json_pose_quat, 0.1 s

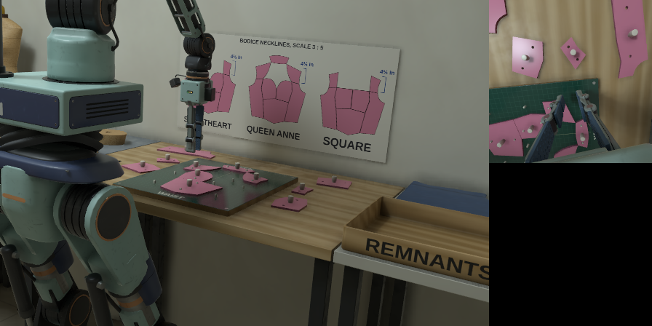R 534 50 73, -1 0 -100, 99 17 -1, 29. Base. Camera -860 -854 417, 86 45 -23, 48 -87 7
{"arm": {"position": [0.534, 0.050, 0.073], "rotation": [0.002, -0.644, -0.765, 0.004], "gripper": 0.029}, "base": [0.000, 0.000, 0.000]}

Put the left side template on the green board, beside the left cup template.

{"arm": {"position": [0.585, 0.090, 0.073], "rotation": [-0.001, -0.644, -0.765, 0.000]}}
